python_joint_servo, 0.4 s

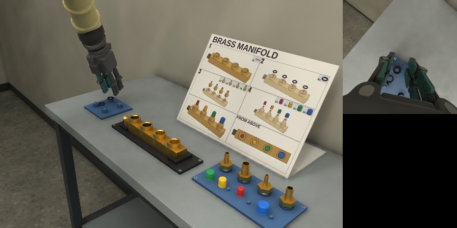R joints 141 11 34 109 -60 -32 48, 750 3 63, 34 11 -94, 32 -95 1, 36. Torso joints 528. Camera 125 -1006 537, 60 66 -45, 74 -67 0
arm.servo_j([2.467, 0.189, 0.589, 1.906, -1.047, -0.564, 0.841])
arm.gripper.move(0.036)
torso.move(0.528)

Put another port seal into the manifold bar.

arm.servo_j([2.455, 0.169, 0.566, 1.913, -1.063, -0.527, 0.862])
